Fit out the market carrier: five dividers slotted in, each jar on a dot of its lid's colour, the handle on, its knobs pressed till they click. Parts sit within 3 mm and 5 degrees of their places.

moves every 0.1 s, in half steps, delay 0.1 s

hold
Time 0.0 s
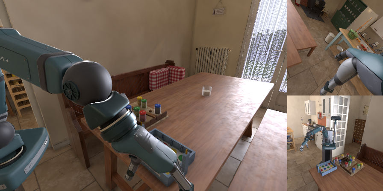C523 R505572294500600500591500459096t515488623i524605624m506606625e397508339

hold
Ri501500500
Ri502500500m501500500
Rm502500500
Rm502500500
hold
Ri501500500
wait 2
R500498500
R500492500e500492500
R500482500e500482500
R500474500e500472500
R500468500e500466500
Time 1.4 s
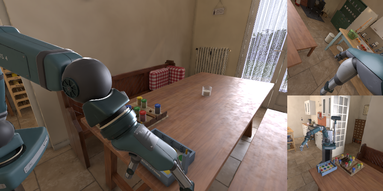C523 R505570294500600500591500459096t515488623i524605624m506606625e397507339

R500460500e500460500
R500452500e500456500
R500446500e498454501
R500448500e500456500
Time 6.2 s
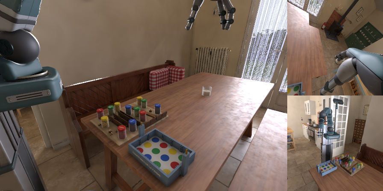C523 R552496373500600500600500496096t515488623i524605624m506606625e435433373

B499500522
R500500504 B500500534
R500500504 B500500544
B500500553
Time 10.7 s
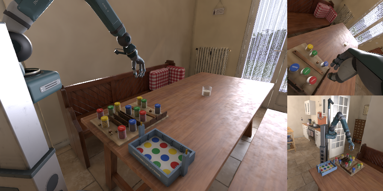C523 R493564467500599487570510571018t516529624i524561626m506562625e428443415

R507596446494502501500t501515495i499494498m500494497
R507598448496502500500t499500500i500502500m500502500
R504598447496504500500
R502598448496502500500t499492503
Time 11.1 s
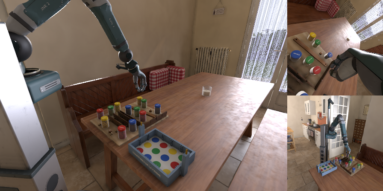C523 R494584456499598482571513569001t516540621i523556624m506557623e438453417

R502596448494502501500
R501594451495502503500
R501584455496502502500
R501572464497502499500
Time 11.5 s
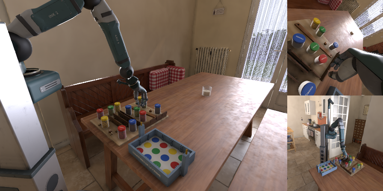C523 R494604446498598479572516568015t515532624i524562625m506562625e449466418

R501552478
R499534489
R500520496
R500510500
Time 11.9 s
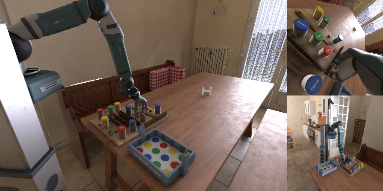C523 R494616440498597477573517567015t515532624i524562625m506562625e454475418

R500504500500500500500
R500502500
hold
hold
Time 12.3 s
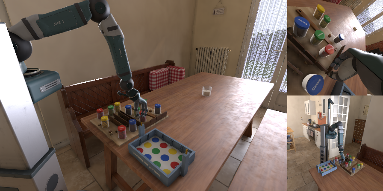C523 R494618440498597477573517567015t515532624i524562625m506562625e454477418

hold
R499510503
R497520504500498500500
R496534506499498498500
R499542507501498497500
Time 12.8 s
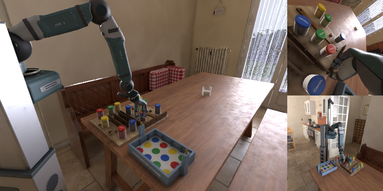C523 R494621441498597477572517567015t515532624i524562625m506562625e455479419

R498544505
R499540503
R498530501
R498520501
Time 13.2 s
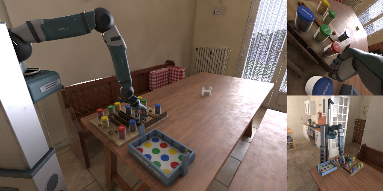C523 R494629442499597478572516568015t515532624i524562625m506562625e457487421

R500510500
hold
hold
Rt500505500i500496500m500496500
hold
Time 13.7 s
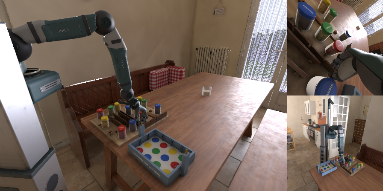C523 R494631442499597478572516568015t515532624i524562625m506562625e457489421

Rt500505500i500495500m500496500
Rt500504500i500495500m500496500
Rt500504500i500495500m500496500
Rt500504500i500495500m500496500
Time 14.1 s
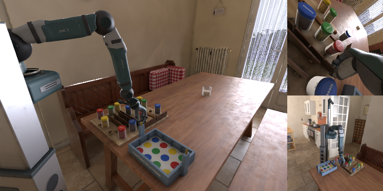C523 R494631442499597478572516568005t515537624i524557625m506557625e457489421

Rt500499500i500500499m500495500
Rt500504499i499497499m500499500
Rt501512496i499494498m500497498
Rt502519493i498492497m500495496
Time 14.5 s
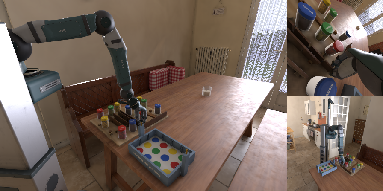C523 R494631442499597478572516568003t515536625i524555625m506554626e457489421

Rt502520492i498491496m500493495
Ri498490496m499492496
Rt502517493
Rm499491496
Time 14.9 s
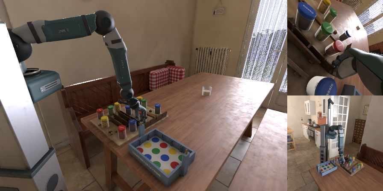C523 R494631442499597478572516568000t515540624i524554625m507555625e457489421

Ri497490496
R500498500
R500494500
R500488500
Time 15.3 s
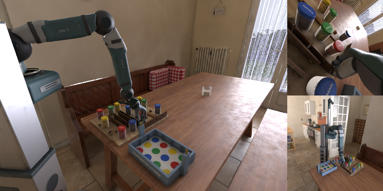C523 R494631442499597478572516568000t515540624i524554625m507555625e457489421

R500480500
R500470500
R498458501
R498448501
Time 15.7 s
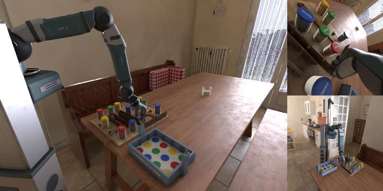C523 R494626441499597478572516568000t515540624i524554625m507555625e457486420

R500442500
R500440500
R500448500
R500458500
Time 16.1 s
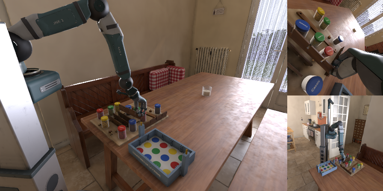C523 R494614441500598478572516568000t515540624i524554625m507555625e453475419

R501472502
R498484501
R498492501
R500496500
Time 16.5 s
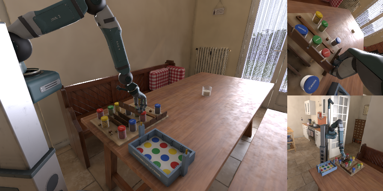C523 R494609441499597478572516568000t515540624i524554625m507555625e451469417

hold
hold
hold
R501486502
R503474501
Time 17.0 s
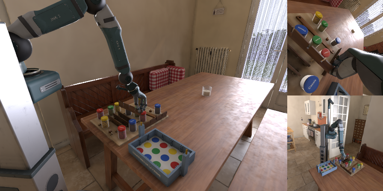C523 R494609441499597478572516568000t515540624i524554625m507555625e451469417

R520464495502504499500
R541468487504510498500
R570488476505516496500
R592514465505520496500
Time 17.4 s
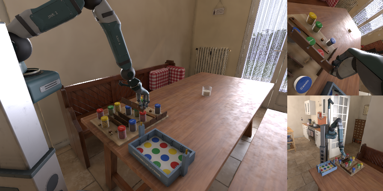C523 R500602440500598479575514564000t515540624i524554625m507555625e450465415

R601528457506522495500
R601530452506522495500t503517493
R599528447506522493500
R599528442507522492500
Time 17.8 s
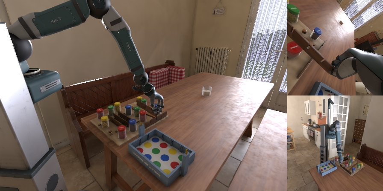C523 R521608431500599483585509552000t515540624i524554625m507555625e457474409

R597528439507522492500
R593528434506522493500
R589526431506522493500
R586526429506520493500
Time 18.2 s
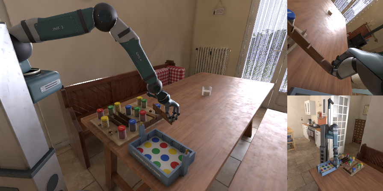C523 R540613419501599487592504538000t516540624i524554625m507554625e464486401

R584526425505520491500
R579528423505520491500
R563534433504516494500
R547542449502512495500
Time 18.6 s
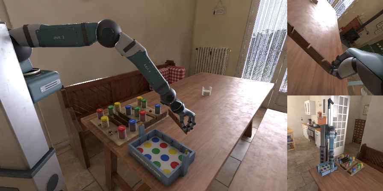C523 R558619404504599490597498525000t516540624i524554625m507554625e468500392

R527540472
R510534489501502497500
R501520497
R500512500
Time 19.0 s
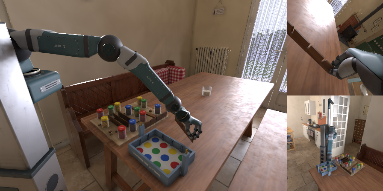C523 R562627399505599491598497521000t516540624i524554625m507555625e469513389

hold
R498504501
hold
hold
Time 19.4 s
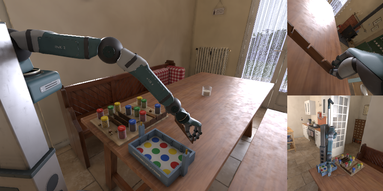C523 R562628399506599491598496521000t516540624i524554625m507554625e469515388

hold
R498510501
R498520501503502501500
R498524501
R498520501
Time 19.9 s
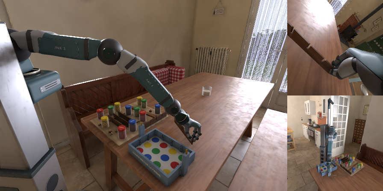C523 R562630399506599491598496520000t516540624i524554625m507554625e469517388

R500516500
R500514500t502513496i498492498m499493497
R501508502t501504499i499497499m500498499
Rt500499500i500501500m500501500
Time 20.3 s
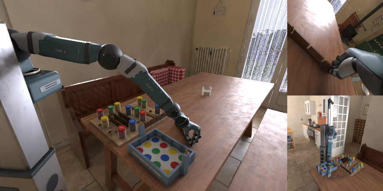C523 R562634399505600492598496520000t516540624i524554626m507555625e468521388

R498504501t500497500i500504500m500503500
Rt500496500i500506500m500505500
Rt500493500i500508500m500507500
Rt500495500i500505499
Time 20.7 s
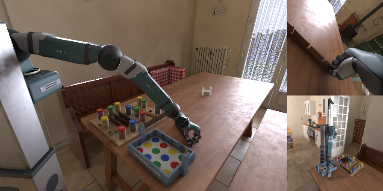C523 R562634399505600492598496520006t515536624i524557626m507557625e468522388

Ri500503500
Rm499501500
hold
hold
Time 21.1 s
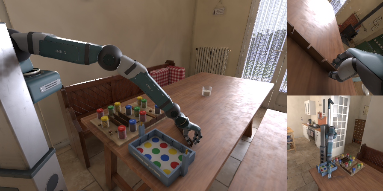C523 R562634399505600492598496520016t515532624i524563626m507563625e468522388

R498498510501500502500
R497498521502500504500
R495498536504500505500
R492500544504498505500
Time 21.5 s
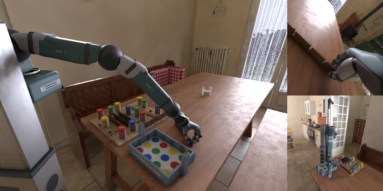C523 R562634401504600493598497520016t515532624i524563626m506563625e468522389

R490498549504498505500
R491498551504500505500
R490498549505500502500
R490498549505500502500
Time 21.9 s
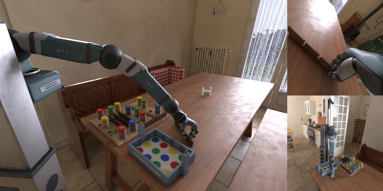C523 R560634411501600496598500520016t515532624i524563626m506563625e468522394

R489498552505500502500
R490498549505500502500
R491498542504500500500
R494498529504500500500
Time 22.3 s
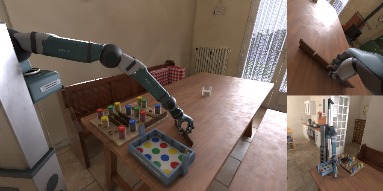C523 R558634421500600500598500521016t515532624i524563626m506563625e467521398

R497498517
hold
hold
Rt500505500i500494499m500496500
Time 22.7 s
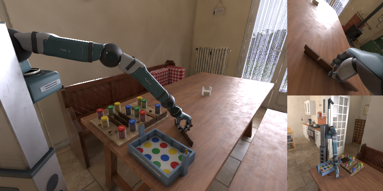C523 R557633425500600501598500520016t515532624i524563626m506563625e466521400

hold
Ri500494500m500496500
Rt500504500i499496500m500496500
Rt500504500i500496500m500496500
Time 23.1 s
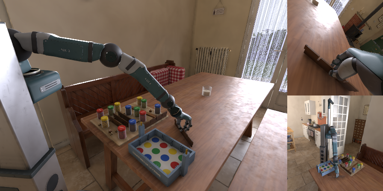C523 R557633425500600501598500520007t515536624i524557625m506559625e466521400

Rt500504500i500495500m500496500
Rt500499500i500499500m500495500
Ri499500500m500495500
Rt500505498i499497499m500499499
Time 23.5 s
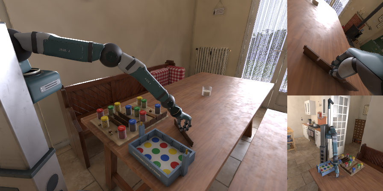C523 R557633425500600501598500520003t515537625i524554626m506554626e466521400

Rt501512496i499495498m500499498
Rt501517495i499493498m500497498
Rt501515495m500495497
Rt501513496i498493497
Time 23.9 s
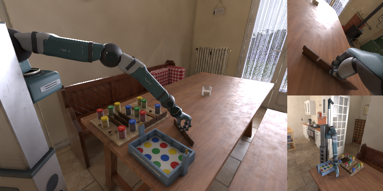C523 R557633425500600501598500520000t515540624i524554626m507555625e466521400

Ri498492497
Rm499494497
hold
hold
R500490500
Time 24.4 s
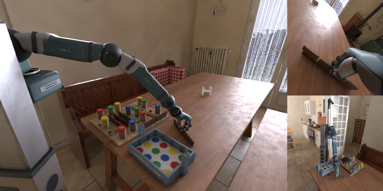C523 R557633425500600501598500520000t515539624i524554626m507555625e466521400

R497474499
R497452493498498501500
R490438483495496504500
R475438461488492512500
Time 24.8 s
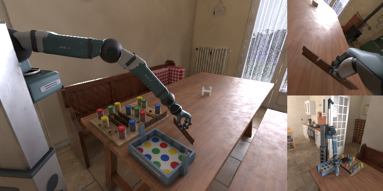C523 R556628424500600501598500521000t515539624i524554626m506555625e467515400

R459448437482488522500t502513496
R449458425479484525500
R445464420480482527500
R441466422481480529500
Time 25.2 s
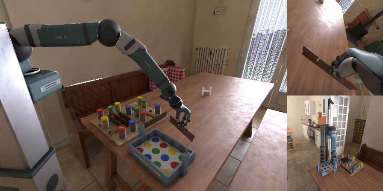C523 R549617413488599490595514528000t515539624i524554626m506555625e468498396

R440466424483478530500
R437466428486478531500
R435468429489478532500
R434468431490476531500
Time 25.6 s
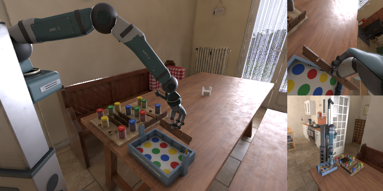C523 R536610397472593475585536538000t515539624i524554626m506555625e466487390

R432472435493476532500
R432492441495476531500
R436518448498478529500
R455546466499486521500
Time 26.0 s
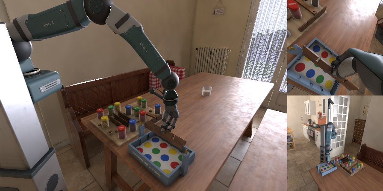C523 R521605383458583464568555548000t515539624i524554626m506555625e465481384

R479562483501494511500t503512495i497492496
R493556494500498504500
R497538499
R500520500
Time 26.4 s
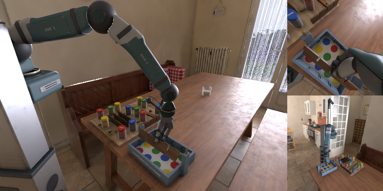C523 R515615378453579460559562553000t515539624i523554625m506554625e467489381

R498510501
R500504500
R500502500
hold
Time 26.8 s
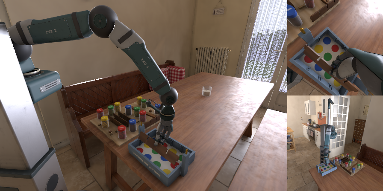C523 R515618378453579460559562553000t515539624i523554625m506554625e468492381

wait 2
R498508501
R497514504500498500500
R499518503
R500518500
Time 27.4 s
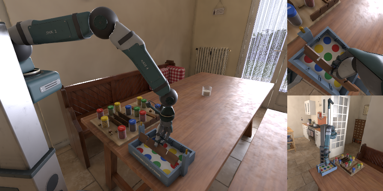C523 R514620378453579460558562553000t515539624i523554625m506554625e468493381

R499518498
R500520500
R500518500
R500514500
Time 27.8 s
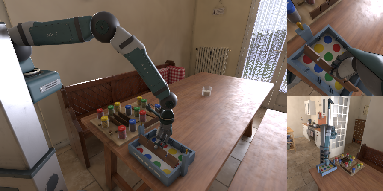C523 R514624378453579460558562553000t515539624i523554625m506554625e469496381

R498510501
R497508504
R496506506
R496504506
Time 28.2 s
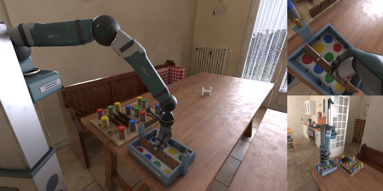C523 R514626379453579460558562553000t516539624i523554625m506554625e469498381

R499502503
R501502502
R503502501
R504502500
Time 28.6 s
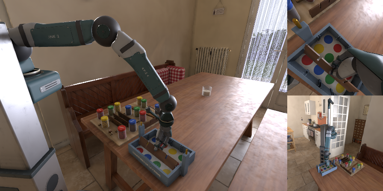C523 R514627379453579460558562553000t515539624i523554625m506554625e469499382

R504502500500496491500
R501500502500490480500
R497500504499488470500i499493498m500497498
R495500503499490465500
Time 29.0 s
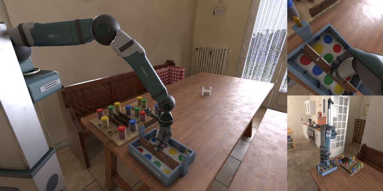C523 R515627379459581459560558555000t516538624i523553625m506553624e469497382

R494500501500496467500
R494502501501500473500
R496504500501504475500
R495504498501504478500
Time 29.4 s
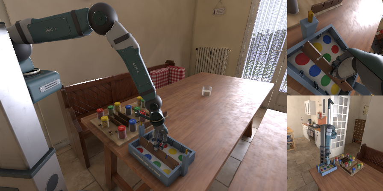C523 R515627379480588457569544557000t516538624i523552625m507554624e467489382

R495504498501506479500i499496498
R495506498503508479500
R494506496503508479500
R494508496503510479500
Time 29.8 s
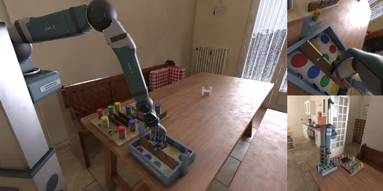C523 R514627379492591459578531555000t515538624i523552625m507555625e467487382

R494510496505512478500t503513496m499493497
R493514494507514477500
R494518496509516476500
R494518496509514478500
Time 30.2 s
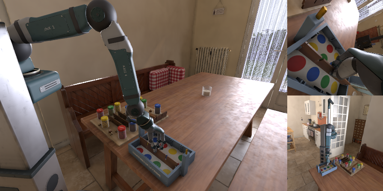C523 R514628379503593463586517549000t514538624i523551624m507555624e467488381

R496516497508510483500
R496516497504506489500
R498514496
R499514498501502497500t506514495i500497499
